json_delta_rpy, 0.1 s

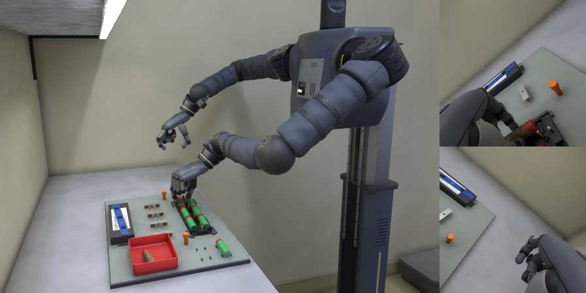R 460 -356 154, 0 0 -100, 100 -1 0, 37, tips 15 11 113, 15 83 114, 7 44 74, -10 40 66, -21 39 60. L 487 -138 42, 17 0 -99, -98 1 -17, 4, tips 15 -34 124, 15 -61 125, 7 -45 63, -10 -42 57, -22 -41 52. Base. Camera 716 955 477, -30 -92 -23, -95 31 -1

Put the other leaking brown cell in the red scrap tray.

{"left": {"position": {"x": -0.1, "y": 0.2, "z": 6.1}, "grip": 0.00}}
